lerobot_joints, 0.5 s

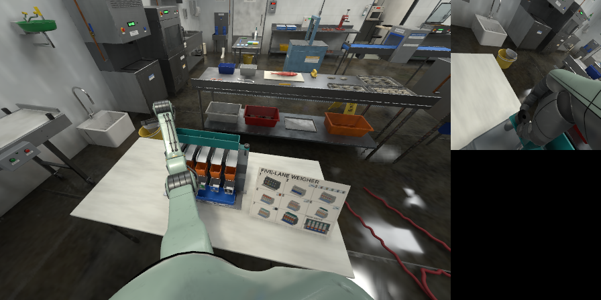R joints 13 54 66 1 -83 0, 857 -153 315, 1 1 -100, 98 -21 1, 10, tips 15 36 149, 25 76 150, 8 53 84, -13 50 75. Torso joints 659. Base. Head -33 45. Camera 98 -45 881, 59 -39 -71, -55 -83 0
{"j1.pos": 12.7, "j2.pos": 54.2, "j3.pos": 65.7, "j4.pos": 0.6, "j5.pos": -82.5, "j6.pos": -0.2, "grip.pos": 8, "thumb_x.pos": 15.2, "thumb_y.pos": 35.8, "thumb_z.pos": 148.8, "index_x.pos": 25.4, "index_y.pos": 75.8, "index_z.pos": 150.3, "middle_x.pos": 8.1, "middle_y.pos": 53.5, "middle_z.pos": 84.2, "ring_x.pos": -13.5, "ring_y.pos": 50.3, "ring_z.pos": 74.7, "t1.pos": 658.5, "forward.pos": 0.0, "left.pos": 0.0, "turn_left.pos": 0.0, "pan.pos": -33.5, "tilt.pos": 45.1}

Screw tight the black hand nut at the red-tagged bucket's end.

{"j1.pos": 12.7, "j2.pos": 54.2, "j3.pos": 65.6, "j4.pos": 0.5, "j5.pos": -82.5, "j6.pos": -0.2, "grip.pos": 15, "thumb_x.pos": 18.7, "thumb_y.pos": 30.3, "thumb_z.pos": 148.5, "index_x.pos": 21.4, "index_y.pos": 81.6, "index_z.pos": 150.1, "middle_x.pos": 8.1, "middle_y.pos": 53.4, "middle_z.pos": 84.3, "ring_x.pos": -13.4, "ring_y.pos": 50.3, "ring_z.pos": 73.9, "t1.pos": 658.5, "forward.pos": 0.0, "left.pos": 0.0, "turn_left.pos": 0.0, "pan.pos": -33.7, "tilt.pos": 45.1}
